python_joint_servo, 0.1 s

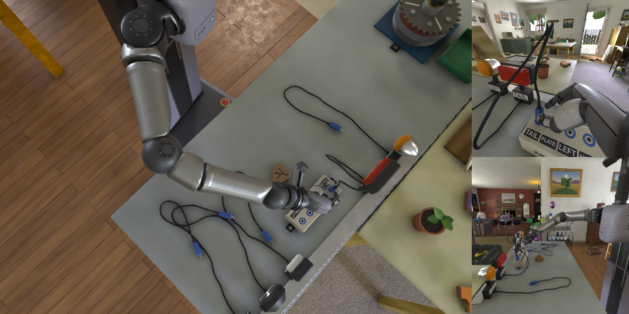R joints 83 50 73 75 -42 -12 11, 648 -144 935, 14 74 -66, 99 -16 3, 8, tips 15 26 104, 13 55 106, 5 38 53, -8 36 47. Torso joints 811. Base. Camera 525 -453 1937, -14 23 -96, 82 57 1
arm.servo_j([1.456, 0.866, 1.269, 1.300, -0.742, -0.208, 0.184])
arm.gripper.move(0.008)
arm.move_thumb(0.015, 0.026, 0.104)
arm.move_index(0.013, 0.055, 0.106)
arm.move_middle(0.005, 0.038, 0.053)
arm.move_ring(-0.008, 0.036, 0.047)
torso.move(0.811)
base.move(0.000, 0.000, 0.000)

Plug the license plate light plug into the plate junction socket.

arm.servo_j([1.535, 0.922, 1.270, 1.339, -0.825, -0.298, 0.060])
arm.gripper.move(0.021)
arm.move_thumb(0.014, 0.016, 0.104)
arm.move_index(0.013, 0.064, 0.105)
arm.move_middle(0.005, 0.036, 0.057)
arm.move_ring(-0.008, 0.034, 0.053)
